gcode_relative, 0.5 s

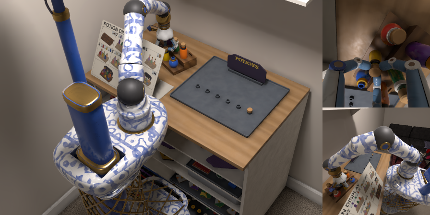R 564 257 77, 1 1 -100, 95 -30 1, 22, tips 0 -21 131, 16 7 130, -14 11 129. Base. Camera -722 -920 1409, 50 49 -71, 64 -76 -7

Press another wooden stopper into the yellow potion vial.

G91 G1 X-7.6 Y-15.2 Z25.7 A0.0 B0.0 C0.0 S27.7
M100 (thumb) 0.0 -4.2 -0.8
M100 (index) 2.7 2.4 0.3
M100 (middle) -2.7 1.7 -0.3
